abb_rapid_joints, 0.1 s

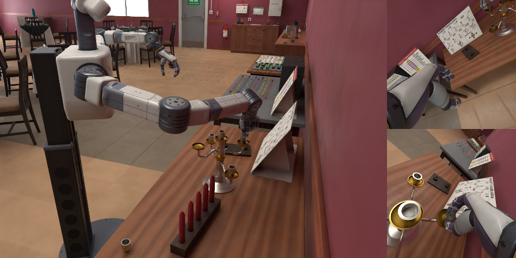R joints 78 39 -79 64 105 -62 -45, 674 -209 232, 0 -1 -100, 44 90 -1, 22, tips 15 29 123, 24 67 125, 6 65 124, -10 40 64, -21 39 58. L joints 39 104 -32 120 106 -54 -4, 429 399 373, 0 0 -100, -91 42 0, 55, tips 15 -12 125, 24 -82 125, 6 -82 126, -10 -40 66, -21 -39 59. Torso joints 719. Base. Camera 223 -1291 769, 19 90 -40, 98 -20 2
T_ROB_R: MoveAbsJ [78.0,38.7,-78.5,64.3,104.8,-61.9,-45.4], vmax, fine, tool0;
T_ROB_R: g_MoveTo 22.0;
T_ROB_R: Set_thumb [14.6,29.3,123.3];
T_ROB_R: Set_index [23.8,67.2,124.9];
T_ROB_R: Set_middle [5.9,65.4,124.0];
T_ROB_R: Set_ring [-10.1,40.1,63.9];
T_ROB_R: Set_little [-21.4,39.1,57.7];
T_ROB_L: MoveAbsJ [38.8,104.5,-32.1,119.8,106.1,-54.0,-4.4], vmax, fine, tool0;
T_ROB_L: g_MoveTo 55.3;
T_ROB_L: Set_thumb [14.7,-12.1,124.7];
T_ROB_L: Set_index [24.1,-82.2,125.4];
T_ROB_L: Set_middle [6.4,-82.4,125.6];
T_ROB_L: Set_ring [-10.2,-40.4,66.0];
T_ROB_L: Set_little [-21.2,-39.4,59.2];
Set_torso [718.9];
Set_base [0.0,0.0,0.0];

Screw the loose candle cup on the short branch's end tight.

T_ROB_R: MoveAbsJ [79.8,43.4,-83.8,76.3,90.2,-51.1,-12.4], vmax, fine, tool0;
T_ROB_R: g_MoveTo 6.1;
T_ROB_R: Set_thumb [19.0,59.1,111.3];
T_ROB_R: Set_index [21.3,49.6,119.9];
T_ROB_R: Set_middle [5.5,51.8,119.0];
T_ROB_R: Set_ring [-10.1,40.1,61.0];
T_ROB_R: Set_little [-20.2,39.6,55.3];
T_ROB_L: MoveAbsJ [38.8,104.4,-32.0,119.7,106.1,-54.1,-4.5], vmax, fine, tool0;
T_ROB_L: Set_thumb [14.6,-12.1,124.8];
T_ROB_L: Set_ring [-10.3,-40.3,66.0];
T_ROB_L: Set_little [-21.6,-39.4,58.5];
